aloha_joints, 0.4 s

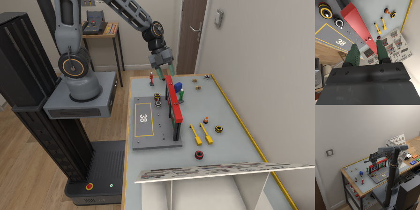R joints -9 6 128 -45 39 -32, 453 -21 214, 32 -39 -86, 90 -16 41, 45. Torso joints 572. Base. Camera 375 -661 609, 4 74 -67, 100 -5 1
[-0.158, 0.108, 2.230, -0.784, 0.673, -0.565, 0.47, 0.572, 0.000, 0.000, 0.000]

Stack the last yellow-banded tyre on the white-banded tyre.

[-0.004, 0.433, 1.781, -0.475, 0.772, -0.420, 0.47, 0.572, 0.000, 0.000, 0.000]
